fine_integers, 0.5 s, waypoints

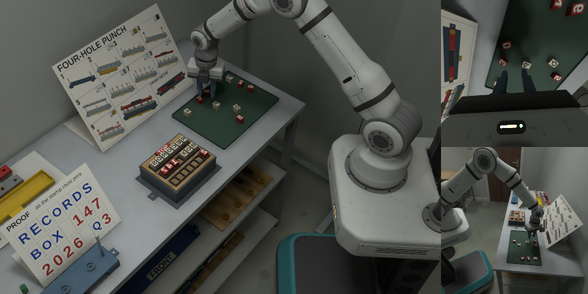R 540 -346 831, 0 0 -100, -99 15 0, 30. Base. Camera 440 863 1948, 3 -66 -75, -100 -5 1
54039,-34616,83050,20478,-23815,-37,2984,0,0,0

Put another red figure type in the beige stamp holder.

54361,-40271,80974,21585,-22713,68,2984,-30,0,-1
